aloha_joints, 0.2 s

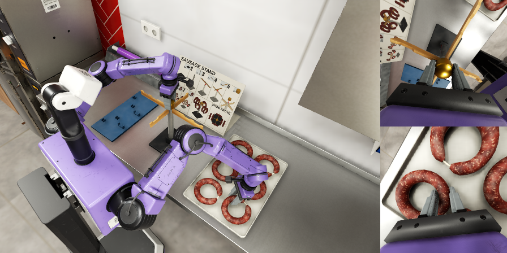R joints 121 -9 -37 91 67 -80 10, 464 -377 22, -25 18 -95, 57 82 0, 31. L joints 108 23 102 84 -19 -142 -125, 485 56 293, 0 0 -100, -92 -40 0, 41. Torso joints 824. Base. Camera -76 -586 1104, 49 45 -75, 70 -71 4
[1.881, 0.394, 1.781, 1.475, -0.340, -2.473, -2.176, 0.43, 2.111, -0.163, -0.654, 1.581, 1.170, -1.402, 0.167, 0.32, 0.824, 0.000, 0.000, 0.000]

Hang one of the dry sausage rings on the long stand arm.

[1.798, 0.370, 1.890, 1.472, -0.302, -2.621, -2.612, 0.33, 2.108, -0.162, -0.654, 1.578, 1.169, -1.404, 0.169, 0.00, 0.824, 0.000, 0.000, 0.000]
